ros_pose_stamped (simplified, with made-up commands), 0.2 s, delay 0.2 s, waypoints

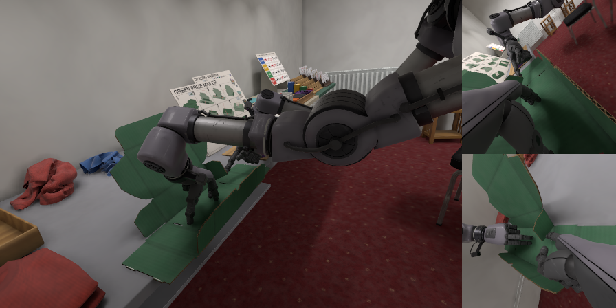R 527 -168 861, -40 91 -11, 72 24 -65, 0, tips 31 82 89, 30 143 97, 5 40 64, -11 38 58, -27 36 55. L 635 2 795, 10 -5 -99, 21 98 -2, 96, tips 15 10 122, 25 -100 126, 5 -106 125, -11 -40 66, -27 -38 59. Base. Camera 394 534 1150, 25 -90 -36, -97 -23 -11
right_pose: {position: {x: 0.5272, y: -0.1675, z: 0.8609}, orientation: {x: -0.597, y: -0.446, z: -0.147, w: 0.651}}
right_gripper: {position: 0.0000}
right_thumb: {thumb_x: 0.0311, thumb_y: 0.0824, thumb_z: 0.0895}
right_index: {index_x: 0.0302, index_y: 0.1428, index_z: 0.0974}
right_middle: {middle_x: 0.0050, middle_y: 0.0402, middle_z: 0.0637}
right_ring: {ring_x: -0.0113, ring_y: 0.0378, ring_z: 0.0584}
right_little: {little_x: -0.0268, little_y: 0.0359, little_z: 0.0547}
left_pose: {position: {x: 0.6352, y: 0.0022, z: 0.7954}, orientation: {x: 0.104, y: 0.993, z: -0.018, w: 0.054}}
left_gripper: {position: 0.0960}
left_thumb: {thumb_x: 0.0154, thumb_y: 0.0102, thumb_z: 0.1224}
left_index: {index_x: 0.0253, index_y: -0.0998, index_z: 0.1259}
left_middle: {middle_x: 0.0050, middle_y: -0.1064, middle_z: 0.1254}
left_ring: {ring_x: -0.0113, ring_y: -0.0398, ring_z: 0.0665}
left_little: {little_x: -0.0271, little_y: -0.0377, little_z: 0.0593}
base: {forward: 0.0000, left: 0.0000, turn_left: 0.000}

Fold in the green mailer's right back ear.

right_pose: {position: {x: 0.5240, y: -0.1705, z: 0.8589}, orientation: {x: -0.598, y: -0.442, z: -0.150, w: 0.652}}
right_thumb: {thumb_x: 0.0306, thumb_y: 0.0826, thumb_z: 0.0887}
right_index: {index_x: 0.0302, index_y: 0.1430, index_z: 0.0972}
right_middle: {middle_x: 0.0050, middle_y: 0.0407, middle_z: 0.0639}
right_ring: {ring_x: -0.0108, ring_y: 0.0378, ring_z: 0.0583}
right_little: {little_x: -0.0270, little_y: 0.0358, little_z: 0.0548}
left_pose: {position: {x: 0.6300, y: 0.0044, z: 0.7832}, orientation: {x: 0.105, y: 0.993, z: -0.012, w: 0.051}}
left_gripper: {position: 0.0829}
left_thumb: {thumb_x: 0.0154, thumb_y: 0.0074, thumb_z: 0.1236}
left_index: {index_x: 0.0244, index_y: -0.0904, index_z: 0.1277}
left_middle: {middle_x: 0.0050, middle_y: -0.1063, middle_z: 0.1255}
left_ring: {ring_x: -0.0113, ring_y: -0.0398, ring_z: 0.0664}
left_little: {little_x: -0.0269, little_y: -0.0374, little_z: 0.0600}
base: {forward: 0.0000, left: 0.0000, turn_left: 0.001}
